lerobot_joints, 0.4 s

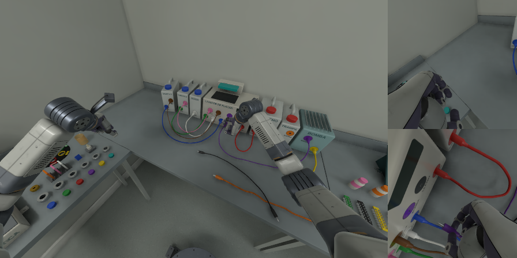R joints 47 24 -30 82 46 -89 154, 690 -168 92, 59 64 -49, -22 -45 -87, 0, tips 18 38 105, 19 58 107, 6 45 62, -10 43 56, -22 41 51. L joints 36 57 -20 123 40 -99 80, 530 340 196, 20 -21 -96, -74 -67 0, 13, tips 17 -27 106, 17 -67 107, 7 -43 74, -10 -40 66, -21 -39 59. Torso joints 714. Base. Head 0 43. Camera 133 0 581, 73 0 -68, 0 -100 0
{"right_j1.pos": 46.6, "right_j2.pos": 24.0, "right_j3.pos": -29.8, "right_j4.pos": 82.1, "right_j5.pos": 45.7, "right_j6.pos": -89.3, "right_j7.pos": 153.6, "right_grip.pos": 0, "right_thumb_x.pos": 17.8, "right_thumb_y.pos": 37.7, "right_thumb_z.pos": 105.0, "right_index_x.pos": 18.5, "right_index_y.pos": 57.9, "right_index_z.pos": 107.4, "right_middle_x.pos": 6.3, "right_middle_y.pos": 45.3, "right_middle_z.pos": 62.5, "right_ring_x.pos": -9.9, "right_ring_y.pos": 43.1, "right_ring_z.pos": 55.6, "right_little_x.pos": -21.7, "right_little_y.pos": 41.4, "right_little_z.pos": 51.3, "left_j1.pos": 35.6, "left_j2.pos": 57.2, "left_j3.pos": -20.1, "left_j4.pos": 123.3, "left_j5.pos": 39.9, "left_j6.pos": -99.3, "left_j7.pos": 80.3, "left_grip.pos": 13, "left_thumb_x.pos": 17.5, "left_thumb_y.pos": -27.1, "left_thumb_z.pos": 106.0, "left_index_x.pos": 17.3, "left_index_y.pos": -66.7, "left_index_z.pos": 107.3, "left_middle_x.pos": 6.5, "left_middle_y.pos": -43.2, "left_middle_z.pos": 73.8, "left_ring_x.pos": -9.6, "left_ring_y.pos": -40.2, "left_ring_z.pos": 65.9, "left_little_x.pos": -21.3, "left_little_y.pos": -39.1, "left_little_z.pos": 59.4, "t1.pos": 714.2, "forward.pos": 0.0, "left.pos": 0.0, "turn_left.pos": 0.0, "pan.pos": 0.0, "tilt.pos": 43.0}

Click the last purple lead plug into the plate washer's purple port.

{"right_j1.pos": 50.9, "right_j2.pos": 22.6, "right_j3.pos": -29.4, "right_j4.pos": 72.6, "right_j5.pos": 48.6, "right_j6.pos": -89.1, "right_j7.pos": 147.1, "right_grip.pos": 0, "right_thumb_x.pos": 22.4, "right_thumb_y.pos": 63.8, "right_thumb_z.pos": 85.9, "right_index_x.pos": 25.5, "right_index_y.pos": 29.9, "right_index_z.pos": 82.4, "right_middle_x.pos": 6.3, "right_middle_y.pos": 44.8, "right_middle_z.pos": 62.8, "right_ring_x.pos": -10.3, "right_ring_y.pos": 42.6, "right_ring_z.pos": 55.7, "right_little_x.pos": -21.3, "right_little_y.pos": 41.4, "right_little_z.pos": 51.4, "left_j1.pos": 35.6, "left_j2.pos": 57.2, "left_j3.pos": -20.1, "left_j4.pos": 123.2, "left_j5.pos": 39.9, "left_j6.pos": -99.3, "left_j7.pos": 80.2, "left_grip.pos": 13, "left_thumb_x.pos": 17.1, "left_thumb_y.pos": -27.0, "left_thumb_z.pos": 106.1, "left_index_x.pos": 17.1, "left_index_y.pos": -66.5, "left_index_z.pos": 107.3, "left_middle_x.pos": 6.5, "left_middle_y.pos": -43.8, "left_middle_z.pos": 73.4, "left_ring_x.pos": -9.6, "left_ring_y.pos": -40.2, "left_ring_z.pos": 66.0, "left_little_x.pos": -21.2, "left_little_y.pos": -39.1, "left_little_z.pos": 58.8, "t1.pos": 714.3, "forward.pos": -0.1, "left.pos": -0.2, "turn_left.pos": 0.0, "pan.pos": 0.0, "tilt.pos": 43.0}
